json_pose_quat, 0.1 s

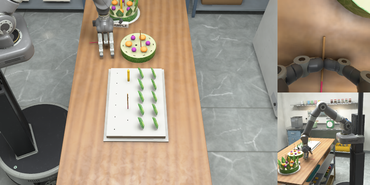R 559 63 6, -1 -5 -100, -30 -95 5, 0, tips 0 -13 158, 30 125 157, 0 8 161, -30 123 158. Base. Camera 183 -1234 1293, 25 55 -80, 92 -40 1
{"arm": {"position": [0.559, 0.063, 0.006], "rotation": [0.024, 0.988, -0.154, -0.002], "gripper": 0.000, "thumb": [0.000, -0.013, 0.158], "index": [0.030, 0.125, 0.157], "middle": [0.000, 0.008, 0.161], "ring": [-0.030, 0.123, 0.158]}, "base": [0.000, 0.000, 0.000]}

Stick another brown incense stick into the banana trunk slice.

{"arm": {"position": [0.559, 0.063, 0.013], "thumb": [0.000, -0.010, 0.156], "index": [0.030, 0.118, 0.163], "middle": [0.000, 0.002, 0.157], "ring": [-0.030, 0.118, 0.163]}}
